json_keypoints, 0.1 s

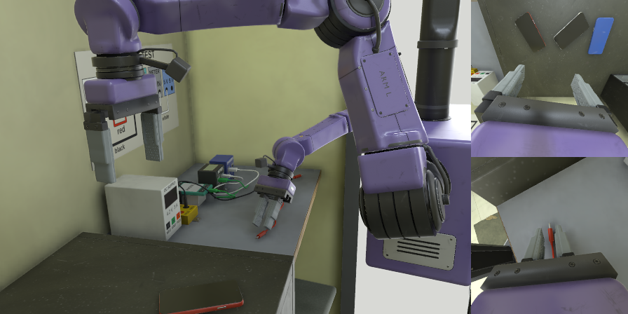R 424 -50 37, 10 67 -73, 99 -15 0, 24. L 424 406 339, 0 0 -100, 0 100 0, 94. Base. Camera 22 838 512, 45 -85 -29, -89 -46 -5
{"right": {"points": [412.3, -131.1, 124.6, 402.1, -47.1, 36.7, 446.0, -53.6, 36.5]}, "left": {"points": [423.8, 405.7, 459.5, 423.9, 462.8, 339.5, 423.8, 348.8, 339.4]}, "base": [0.0, 0.0, 0.000]}

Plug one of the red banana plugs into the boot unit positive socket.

{"right": {"points": [412.2, -131.0, 111.7, 402.2, -47.0, 23.7, 446.0, -53.6, 23.6]}, "left": {"points": [423.7, 405.9, 459.4, 423.8, 463.0, 339.4, 423.7, 349.0, 339.4]}, "base": [0.1, 0.0, 0.000]}
